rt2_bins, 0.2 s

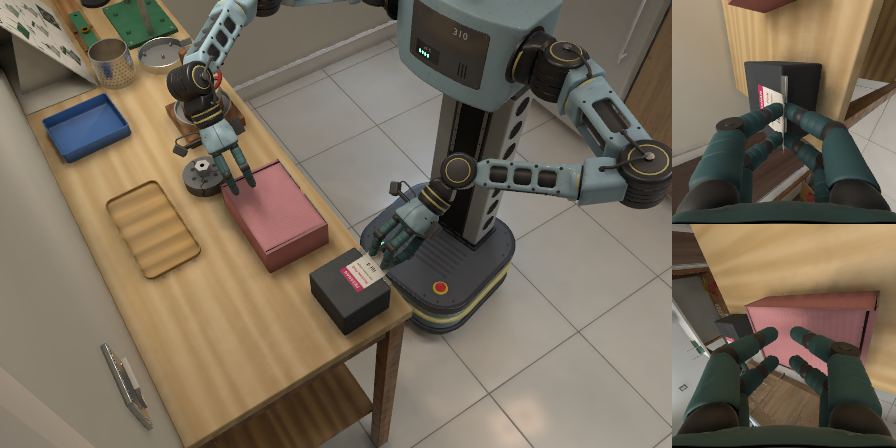R 617 -114 134, 8 60 -80, -36 -73 -58, 12, tips 18 -14 131, 19 14 131, -19 13 131, -19 -14 131. L 532 194 88, 77 -15 -62, -61 12 -79, 0, tips 19 4 129, 19 -7 130, -19 -7 131, -19 5 130. Base. Camera 1035 597 1070, -41 -43 -81, -70 71 -2

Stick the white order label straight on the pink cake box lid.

0 127 128 128 128 128 128 229 128 128 128 128 128 128 128 128 128 128 128 128 125 128 143 128 128 128 255 128 128 128 128 128 128 128 128 128 128 128 128 128 128 128
